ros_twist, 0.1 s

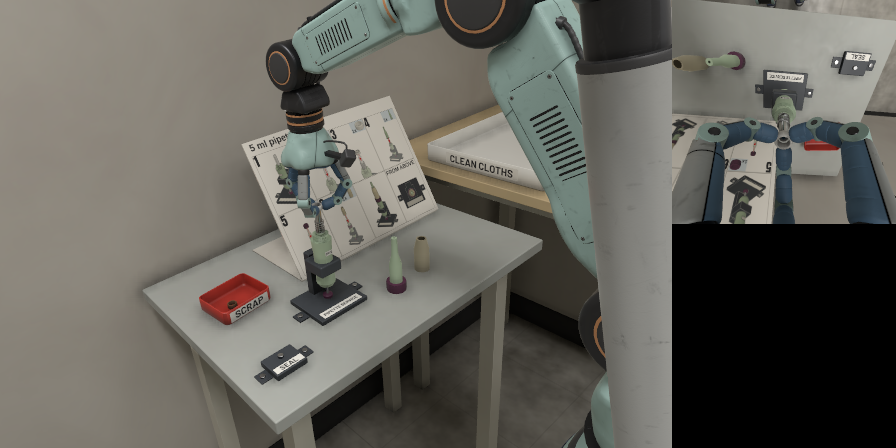R 492 -36 954, 0 -1 -100, 56 83 0, 15, tips 0 -16 132, 14 7 132, -13 7 131. Base. Camera -106 541 1351, 62 -64 -46, -75 -65 -10

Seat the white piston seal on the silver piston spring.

twist: {linear: {x: 0.000, y: 0.000, z: 0.000}, angular: {x: 0.00, y: 0.00, z: 0.00}}
gripper: {position: 0.017}
thumb: {thumb_x: 0.000, thumb_y: -0.032, thumb_z: -0.001}
index: {index_x: 0.031, index_y: 0.011, index_z: 0.000}
middle: {middle_x: -0.021, middle_y: 0.010, middle_z: -0.010}
cmd_vel: {linear: {x: 0.000, y: 0.000}, angular: {z: 0.00}}
